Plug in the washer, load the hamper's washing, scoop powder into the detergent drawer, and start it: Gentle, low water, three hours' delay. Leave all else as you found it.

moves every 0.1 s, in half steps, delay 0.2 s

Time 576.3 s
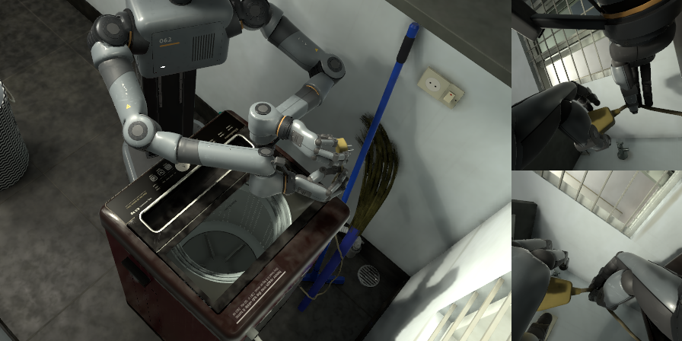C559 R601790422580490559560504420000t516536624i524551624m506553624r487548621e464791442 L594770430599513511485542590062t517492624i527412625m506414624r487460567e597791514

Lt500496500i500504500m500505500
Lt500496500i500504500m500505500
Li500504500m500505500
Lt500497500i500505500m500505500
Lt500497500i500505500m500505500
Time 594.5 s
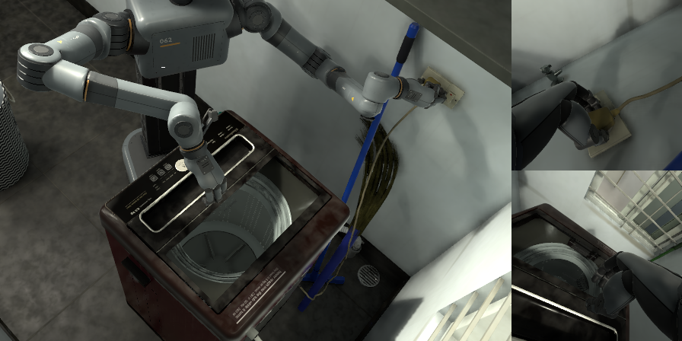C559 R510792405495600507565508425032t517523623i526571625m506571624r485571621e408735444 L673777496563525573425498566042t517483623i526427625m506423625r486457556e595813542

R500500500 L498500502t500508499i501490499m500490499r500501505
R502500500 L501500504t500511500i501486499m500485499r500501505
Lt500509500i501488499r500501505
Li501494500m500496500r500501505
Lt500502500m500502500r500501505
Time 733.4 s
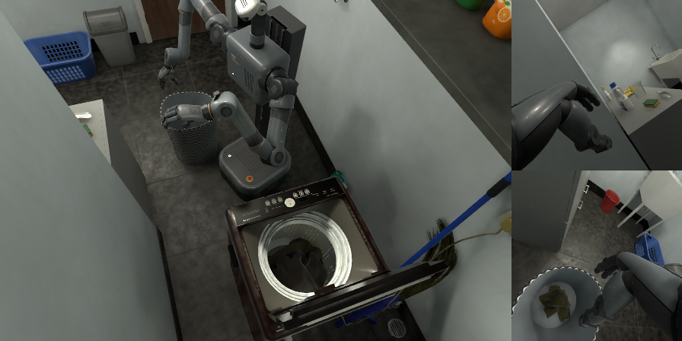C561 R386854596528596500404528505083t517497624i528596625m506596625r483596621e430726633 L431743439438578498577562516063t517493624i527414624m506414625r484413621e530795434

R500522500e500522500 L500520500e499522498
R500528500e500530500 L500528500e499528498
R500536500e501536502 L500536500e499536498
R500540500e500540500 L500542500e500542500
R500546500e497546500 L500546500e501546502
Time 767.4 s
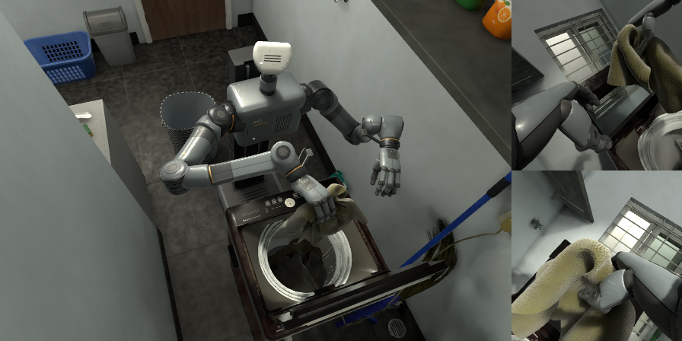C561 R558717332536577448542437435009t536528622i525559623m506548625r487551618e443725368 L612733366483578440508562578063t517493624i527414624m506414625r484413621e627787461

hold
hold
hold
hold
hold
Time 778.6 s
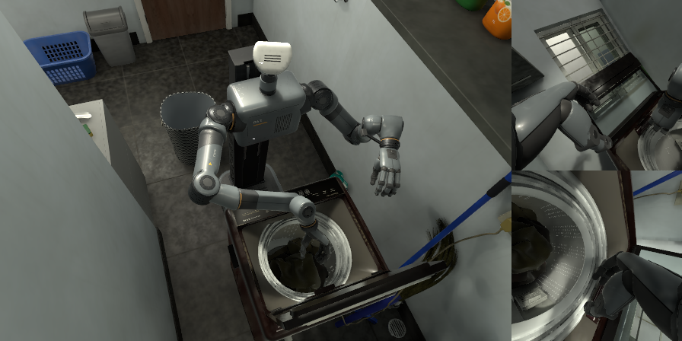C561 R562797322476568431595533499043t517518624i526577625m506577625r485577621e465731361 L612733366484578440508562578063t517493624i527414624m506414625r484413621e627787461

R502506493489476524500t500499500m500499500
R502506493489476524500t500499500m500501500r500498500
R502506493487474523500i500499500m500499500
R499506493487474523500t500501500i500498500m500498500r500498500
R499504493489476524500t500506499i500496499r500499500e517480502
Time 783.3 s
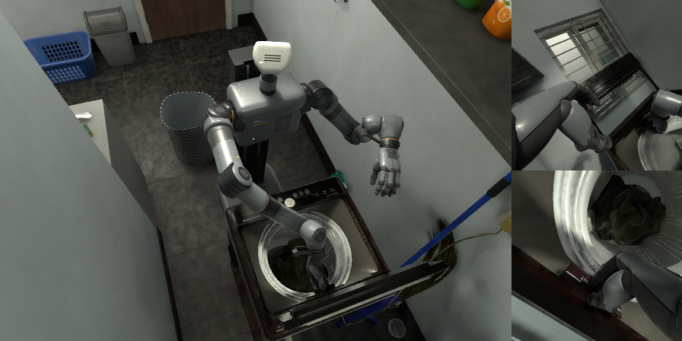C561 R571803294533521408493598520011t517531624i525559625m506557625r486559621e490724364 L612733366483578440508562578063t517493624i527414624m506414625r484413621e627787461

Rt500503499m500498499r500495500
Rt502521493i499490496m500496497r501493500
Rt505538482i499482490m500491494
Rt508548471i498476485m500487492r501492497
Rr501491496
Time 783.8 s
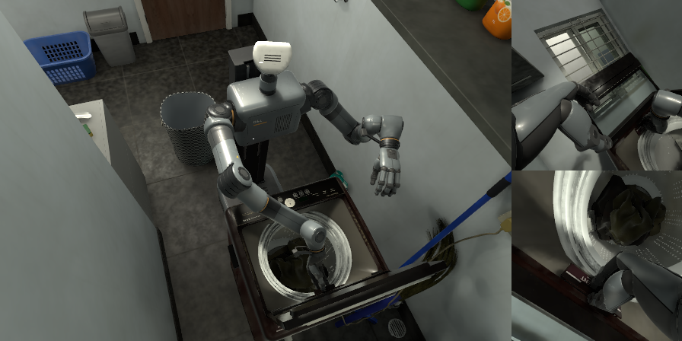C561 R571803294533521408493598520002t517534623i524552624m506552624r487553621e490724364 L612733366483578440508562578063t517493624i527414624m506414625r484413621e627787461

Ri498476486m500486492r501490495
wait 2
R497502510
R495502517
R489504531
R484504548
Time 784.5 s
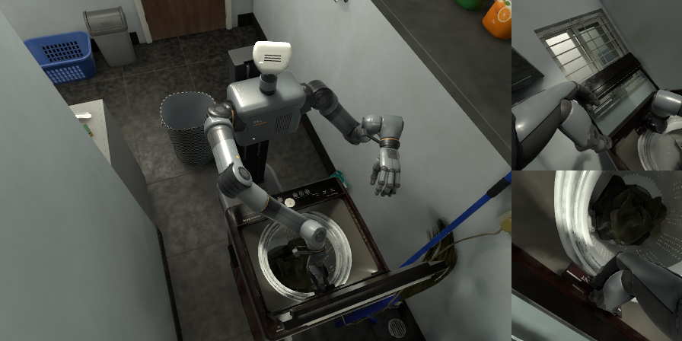C561 R570803294533520408493598519000t516536623i524551623m506552624r487552621e489723364 L612733366483578440508562578063t517493624i527414624m506414625r484413621e627787461

R482502555e482482499
R483502549e483480501
R482504545
R484504544
R484502538
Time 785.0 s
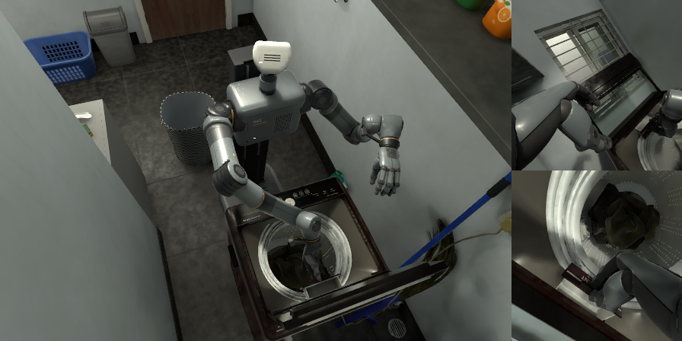C561 R567803305533520408493598519000t516535623i524551623m506552624r487552621e485719364 L612733366483578440508562578063t517493624i527414624m506414625r484413621e627787461

R486502531
R491504520
R492504512
hold
hold
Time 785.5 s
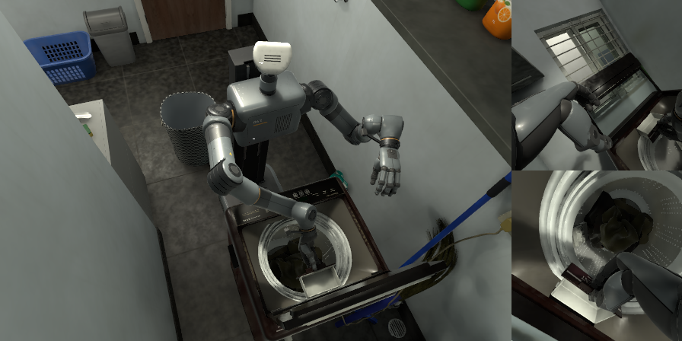C561 R564803313533520408493598519000t516535623i524551623m506552624r487552621e482718364 L612733366483578440508562578063t517493624i527414624m506414625r484413621e627787461

hold
Rt504526489i499488494m500493496r500495498
Rt500499500i500499500m500499500r500499500
Ri500501500m500501500r500501500
R495502504t500499500i500502500m500502500r500502500
Rt501501499i500503500m500503500r500503500
Rt501500499i500503500m500503500r500503500
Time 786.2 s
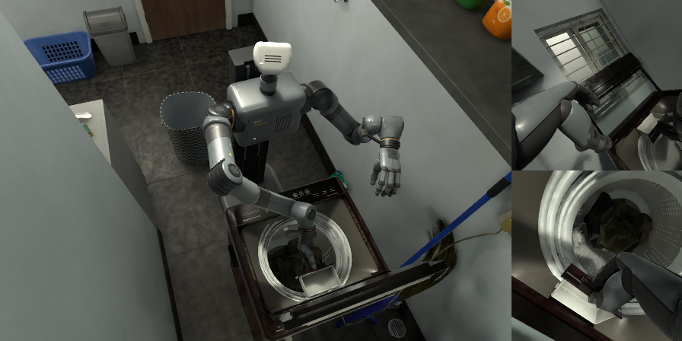C561 R564803314533521408493598519005t515531624i524552624m506552624r487553622e482718364 L612733366483578440508562578063t517493624i527414624m506414625r484413621e627787461

Rt501495499i501509500m500510500r499512500
Rt501493500i501511501m500511500r499512499
Rm500509501
Rt500499501i500505501
Rr500501500
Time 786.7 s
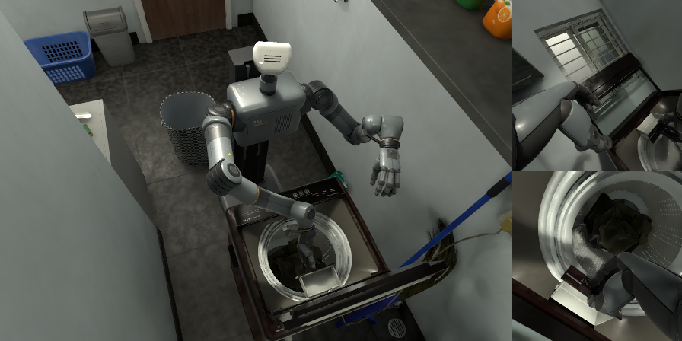C561 R563803314533521408493598520021t517526623i525563624m506564624r486565621e481718364 L612733366483578440508562578063t517493624i527414624m506414625r484413621e627787461

Rt500502500
Ri500501500
Rt500501500
hold
R497500510
R493500523
R488500533
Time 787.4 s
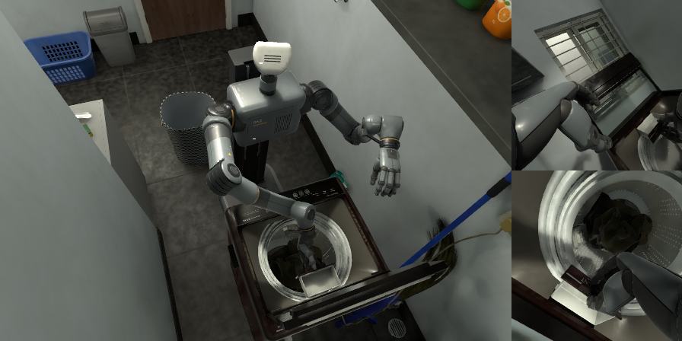C561 R563803315533521408493598520023t517527623i525566625m506566625r486567621e481718364 L612733366483578440508562578063t517493624i527414624m506414625r484413621e627787461

R486500537
R490484533
R503460523
R515436516
R526422517e509448518
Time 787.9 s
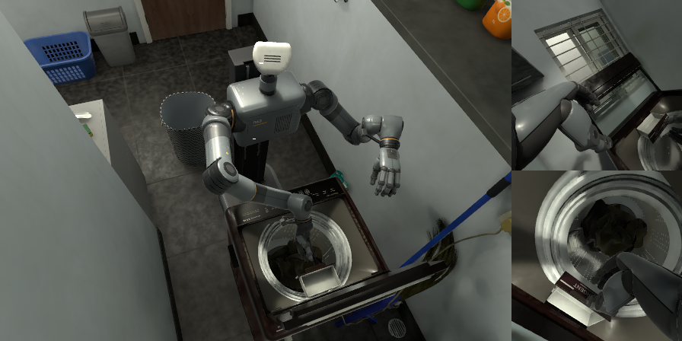C561 R561800323533521408493598520023t517527623i525566625m506566625r486567621e479714364 L612733366483578440508562578063t517493624i527414624m506414625r484413621e627787461

R533416520
R542416521
R546422522
R546428520
R542434518
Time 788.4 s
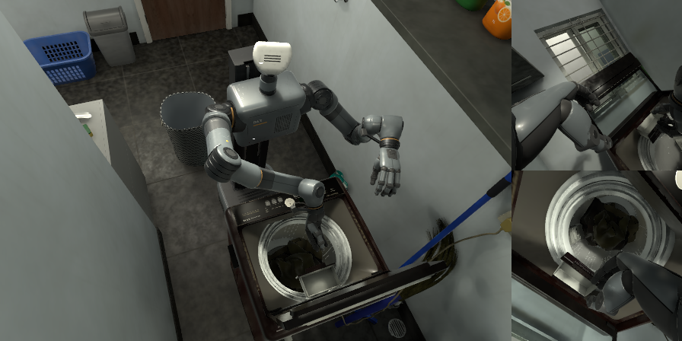C561 R571778328533521408493598520023t517527623i525566625m506566625r486567621e482702369 L612733366483578440508562578063t517493624i527414624m506414625r484413621e627787461

R535444516
R524462511
R511482504
hold
hold
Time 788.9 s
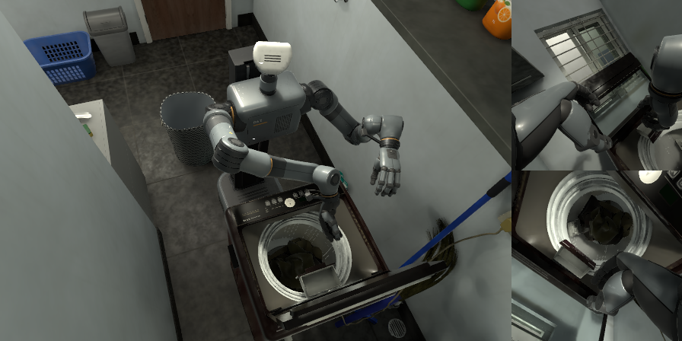C561 R579766331533521408493598520023t517527623i525566625m506566625r486567621e487697373 L612733366483578440508562578063t517493624i527414624m506414625r484413621e627787461

hold
hold
hold
B497500496
B492500490
B487500481
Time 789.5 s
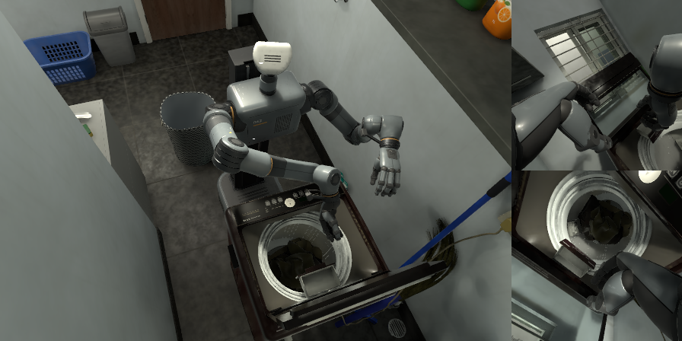C561 R578766331533521408493598520023t517527623i525566625m506566625r486567621e486697373 L612733366483578440508562578063t517493624i527414624m506414625r484413621e627787461

B481501472
R495498504 B475501465
R494498502 L496498501 B470501459
B466501454
B461502446
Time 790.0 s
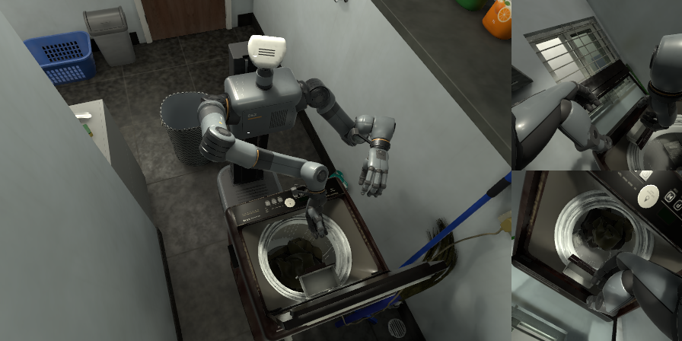C561 R559766336523521405495598520023t517527623i525566625m506566625r486567621e472698387 L597733367477578442516562577063t517493624i527414624m506414625r484413621e622787460

B457502440
L495498504 B453503436
B449503431
R500498503 B446504426
B444504424
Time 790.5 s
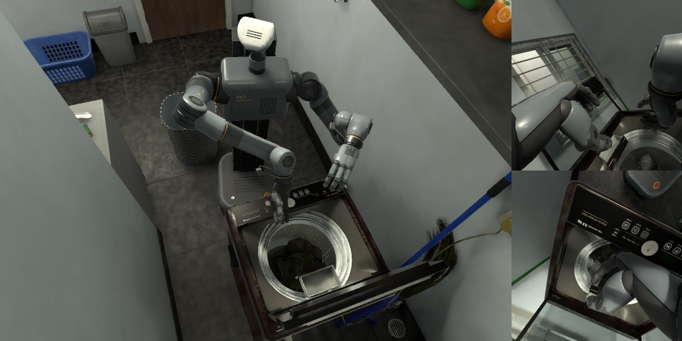C561 R521766352500521402500598521023t517527623i525566625m506566625r486567621e448697422 L564733374465578449533561571063t517493624i527414624m506414625r484413621e610787459

B441504421
B439505419
R501498502 B438505416
R500498503 B438505416
B439505418
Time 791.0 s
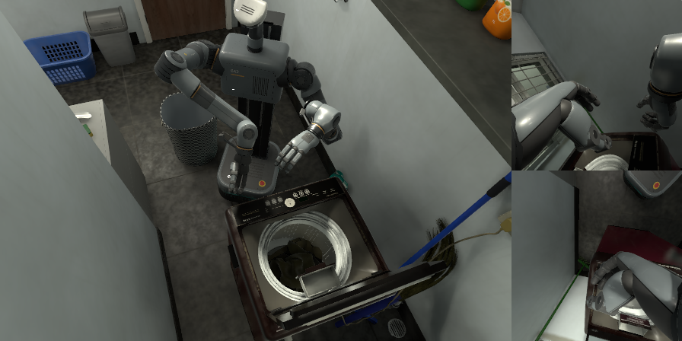C561 R474766392468521408507598520023t517527623i525566625m506566625r486567621e429697476 L522733398450578463555562556063t517493624i527414624m506414625r484413621e595787462

L502500499 B439505417
B439505418
B440505420
B443505423
B445505427
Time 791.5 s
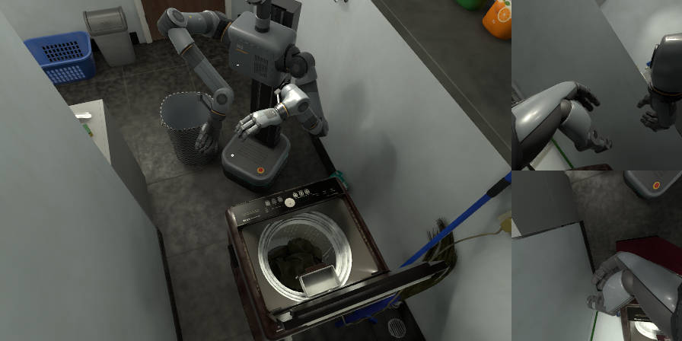C561 R446766435444521420512598517023t517527623i525566625m506566625r486567621e427697535 L494733428442578479569562539063t517493624i527414624m506414625r484413621e581787470

B448504432
L502502496 B452504437
B455503441
B459503446
R500500497 L502500499 B464503453
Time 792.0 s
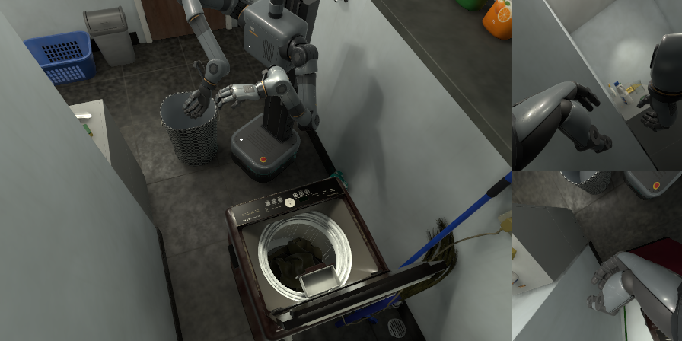C561 R433766481425521437516598513023t517527623i525566625m506566625r486567621e440697582 L477733462438578495576562520063t517493624i527414624m506414625r484413621e572787480

B469502458
R499502496 L499502496 B474502467
B479502475
B484501482
R500502497 L502500496 B490501489
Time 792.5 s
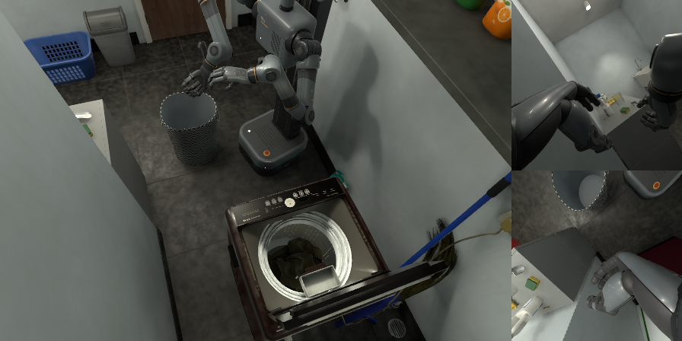C561 R431766509416521450518598510023t517527623i525566625m506566625r486567621e453698607 L472733483438578504578562508063t517493624i527414624m506414625r484413621e568787487

hold
R499502496 B500501493
B502501482
L496502501 B503501466
R497498505 B504501452
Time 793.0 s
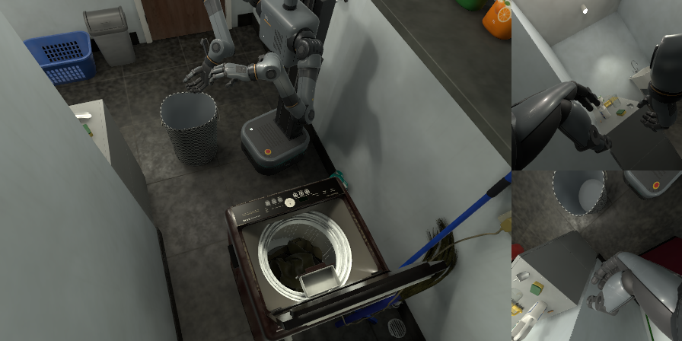C561 R431766513415521452518598510023t517527623i525566625m506566625r486567621e456698611 L471733486438578506579562506063t517493624i527414624m506414625r484413621e567787488

R496498508 B505501441
L497498505 B506501434
R498500501 B507501427
B508501422
B508501419
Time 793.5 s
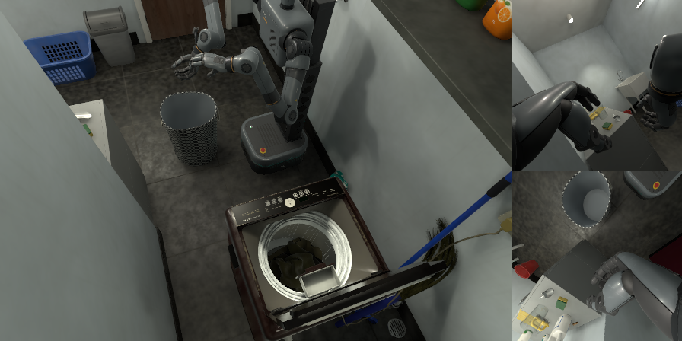C561 R413766542407521471520598506023t517527623i525566625m506566625r486567621e458697632 L446733507441578519578562489063t517493624i527414624m506414625r484413621e541787488

R500500503 L500500503 B508501419
B508501422
B508501428
B507501436
B506501446
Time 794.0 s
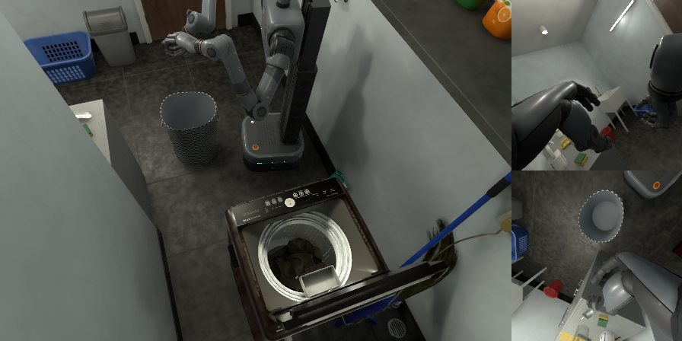C561 R398766583402521497521598500023t517527623i525566625m506566625r486567621e467698658 L421733540448578534572562468063t517493624i527414624m506414625r484413621e507787496

R503500498 B505501459
L503498498 B503501473
R502498496 B502501488
R501498494 L503500495
hold
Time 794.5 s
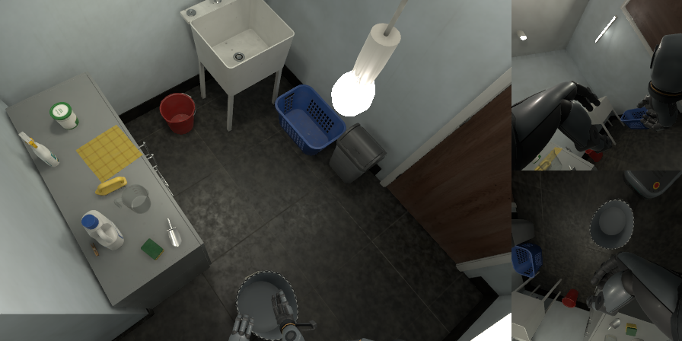C567 R551871268479521596504598479023t517527623i525566625m506566625r486567621e637803214 L514838237524578557482561423063t517493624i527414624m506414625r484413621e486892145

R497500499
hold
hold
hold
hold
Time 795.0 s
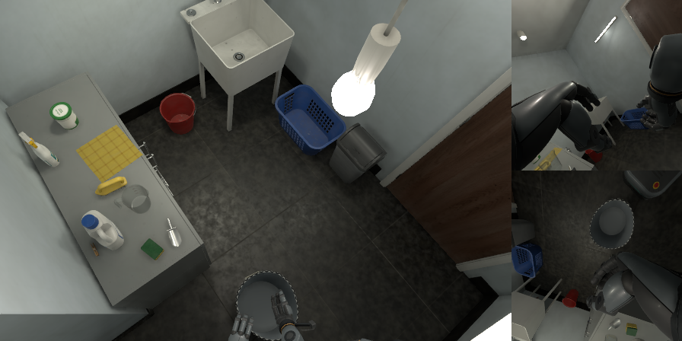C567 R550871267479521595504598480023t517527623i525566625m506566625r486567621e636803215 L512838237524578557483562423063t517493624i527414624m506414625r484413621e486892144

B500500500
B500500497
B500500489
B500500479
B500500469
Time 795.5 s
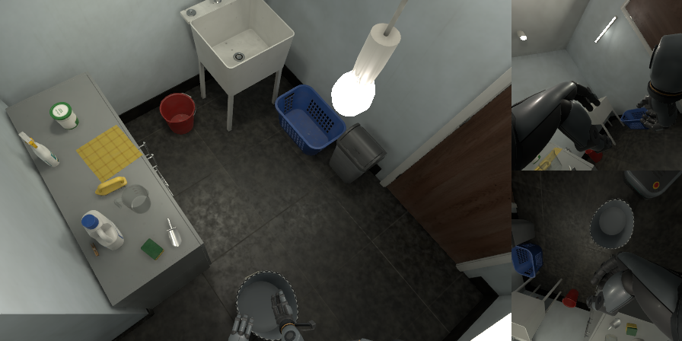C567 R551871268480521596504598480023t517527623i525566625m506566625r486567621e637803215 L513838237524578557482562423063t517493624i527414624m506414625r484413621e486892145

R504500501 L505500502 B501500461
R504500501 B501500453
B501500445
B501500439
B502500434
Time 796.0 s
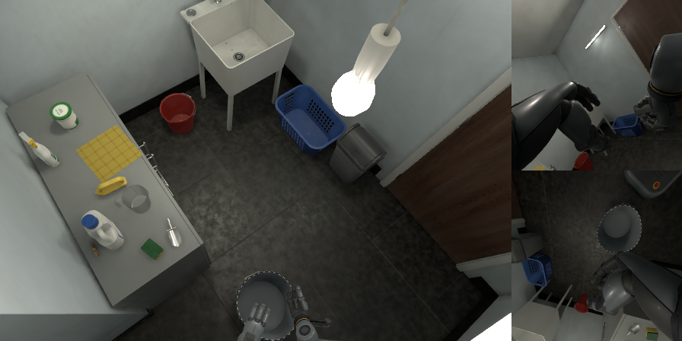C567 R574871273494521598501598479023t517527623i525566625m506566625r486567621e651803207 L532838249533578553471562427063t517493624i527414624m506414625r484413621e491892162

R502500499 B502500428
L502500499 B502500423
B502500419
R504498499 L504498499 B502500418
B502500416
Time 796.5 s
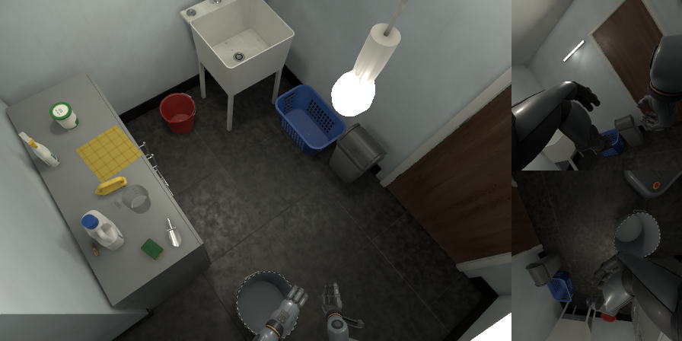C567 R616871274520521596496598480023t517527623i525566625m506566625r486567621e673803190 L569839261546578542452562437063t517493624i527414624m506414625r484413621e506892188

B502500415
B503500416
B503500418
B502500421
B502500424
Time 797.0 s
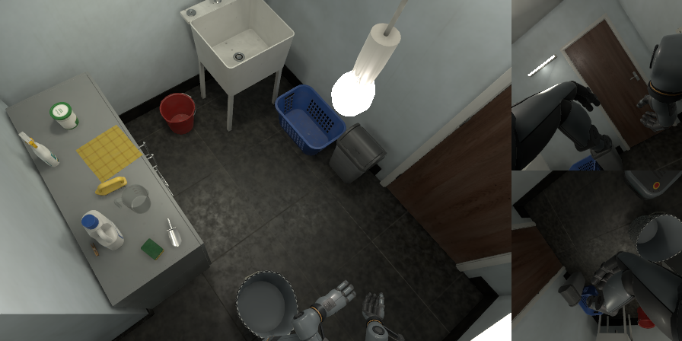C567 R663871261548521585490598482023t517527623i525566625m506566625r486567621e691803164 L614838263556578527436562455063t517493624i527414624m506414625r484413621e532892213

B502500430
R497500499 B502500435
L498500501 B502501442
R498500501 B502501449
B501501457
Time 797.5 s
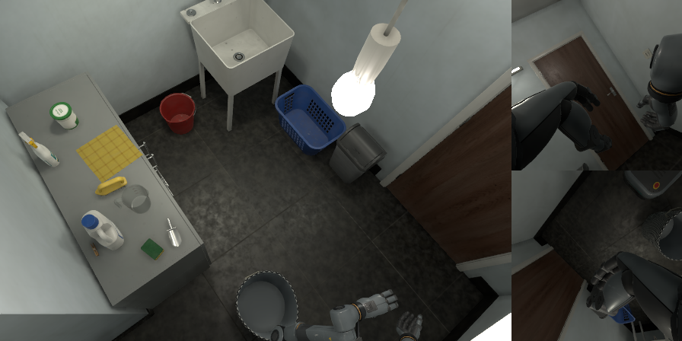C567 R697871240568521570485598485023t517527623i525566625m506566625r486567621e700803139 L650838254561578512426562473063t517493624i527414624m506414625r484413621e558892226

R498498501 L498500501 B501501465
R496498501 B501501475
L496500501 B501501485
R497500503 L495500504 B501501493
B502501500
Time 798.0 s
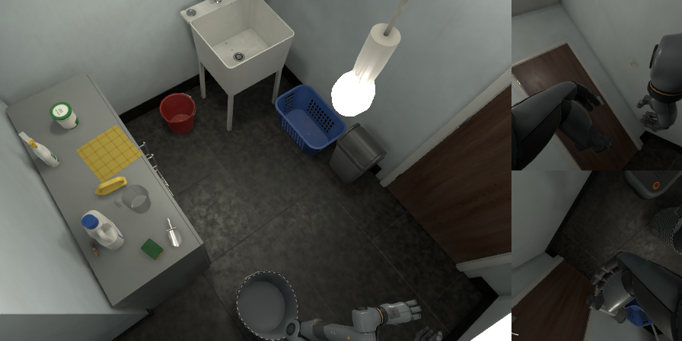C567 R710871227576521561484598487023t517527623i525566625m506566625r486567621e701803127 L666838247562578504423562482063t517493624i527414624m506414625r484413621e571892230

B506501504
B511501508
B517501509
L503502503 B522501508
B527501509
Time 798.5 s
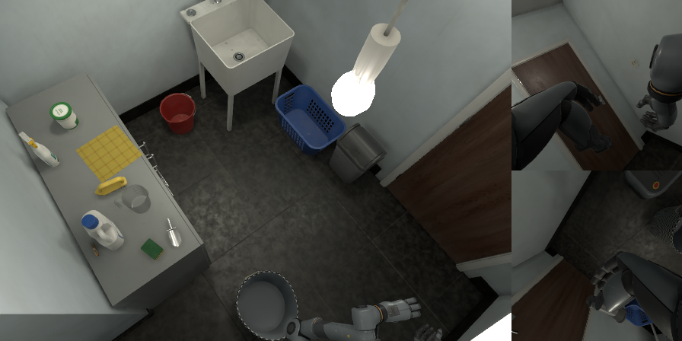C567 R709871233574521564484598487023t517527623i525566625m506566625r486567621e704803133 L665838252562578506424562479063t517493624i527414624m506414625r484413621e571892232

B531501511
B535500514
B540500516
B544500521
L501502504 B548501526
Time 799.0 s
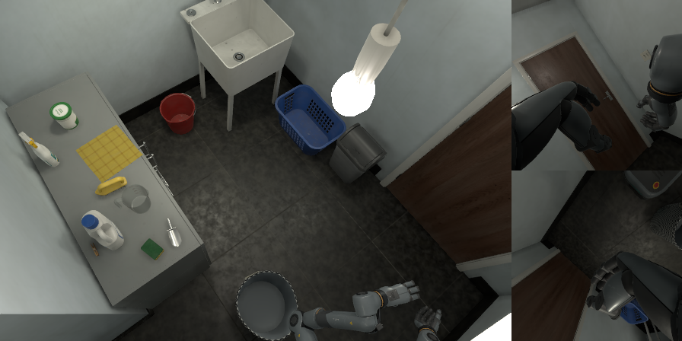C567 R714871253569521569485598486023t517527623i525566625m506566625r486567621e716803153 L668838268561578511426562474063t517493624i527414624m506414625r484413621e576892242

B552501529
R499500503 B556501531
B559501533
B562501536
B564501539
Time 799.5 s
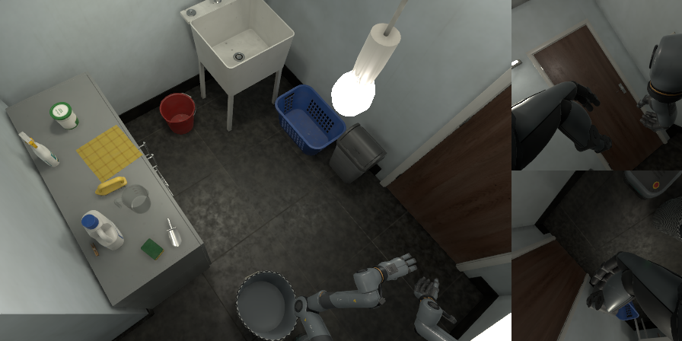C567 R717871287560521577487598484023t517527623i525566625m506566625r486567621e732803187 L670838296559578518430562465063t517493624i527414624m506414625r484413621e582892258

B567501542
B568502544
R496500501 B570502546
L498500501 B572502547
R498500501 B573502547
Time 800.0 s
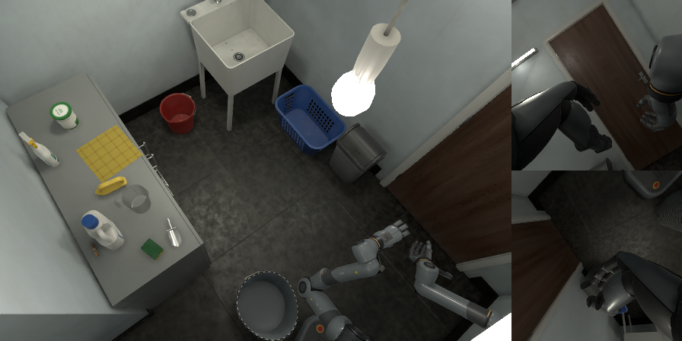C567 R716871329547521586490598482023t517527623i525566625m506566625r486567621e746803233 L668838331556578527436562454063t517493624i527414624m506414625r484413621e586892279

L498500501 B574503549
B574503550
B574503548
B574503547
B572503547
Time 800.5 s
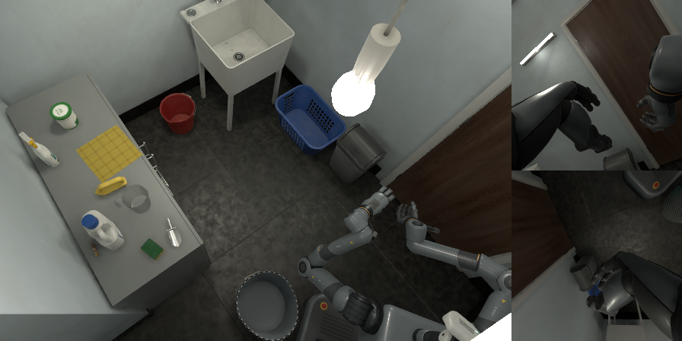C567 R705871375532521593493598480023t517527623i525566625m506566625r486567621e752803286 L657838368550578537445562443063t517493624i527414624m506414625r484413621e587892303

B572503547
B570503545
B569503544
B566503542
L499500498 B564503540
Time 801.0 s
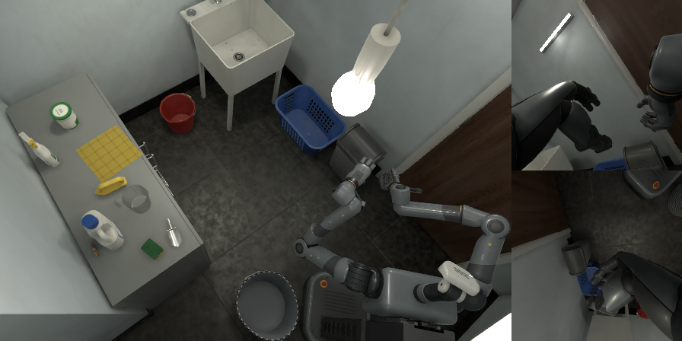C567 R687871417515521597497598479023t517527623i525566625m506566625r486567621e749803337 L641838402543578545456562435063t517493624i527414624m506414625r484413621e583892325

B561503538
B558502536
B554502533
B551502532
R501498497 B547502530
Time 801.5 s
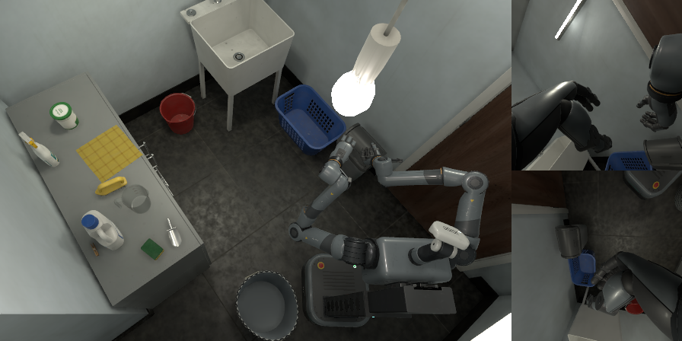C567 R667871449501521598500598479023t517527623i525566625m506566625r486567621e739803378 L624839428536578550466562429063t517493624i527414624m506414625r484413621e577892343

B543502527
B539501523
L501498497 B535501520
B530501517
R504498499 L504498499 B524501516
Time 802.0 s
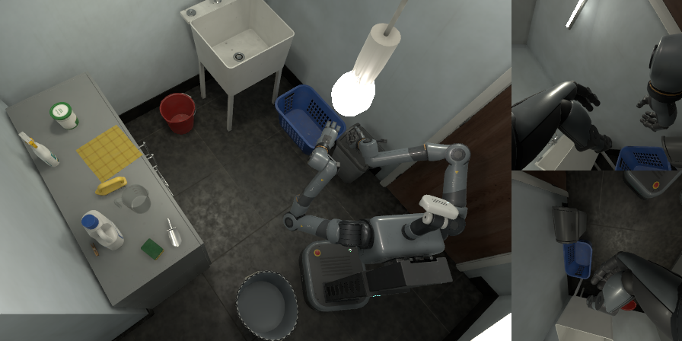C567 R650871470491521597502598479023t517527623i525566625m506566625r486567621e729803407 L609839444531578554473562426063t517493624i527414624m506414625r484413621e571892355

B519501511
B515501508
B510501506
hold
B503501503
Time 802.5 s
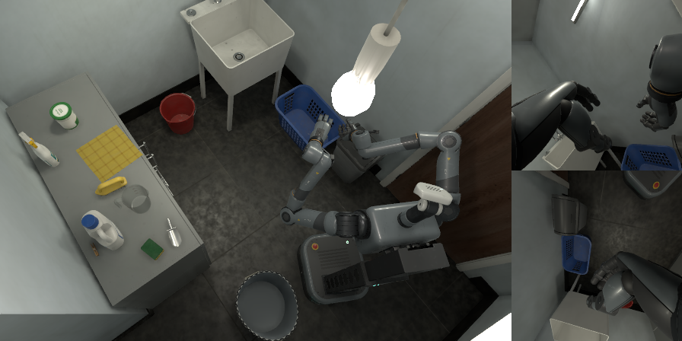C567 R643871478487521597503598479023t517527623i525566625m506566625r486567621e725803419 L603838451529578555476562425063t517493624i527414624m506414625r484413621e569892361

B506501506
B511501509
B516501511
R498504505 B522501512
B527501513
